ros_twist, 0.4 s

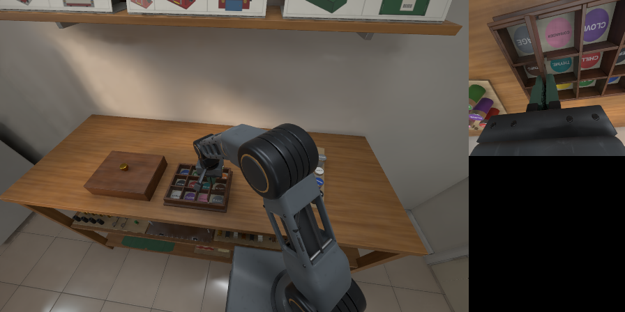R 411 317 966, 0 0 -100, 0 100 0, 4. Base. Camera 18 176 1569, 66 8 -75, 13 -99 0

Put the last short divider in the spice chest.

twist: {linear: {x: 0.004, y: 0.006, z: -0.016}, angular: {x: 0.02, y: 0.00, z: 0.00}}
gripper: {position: 0.000}
cmd_vel: {linear: {x: 0.000, y: 0.000}, angular: {z: 0.000}}
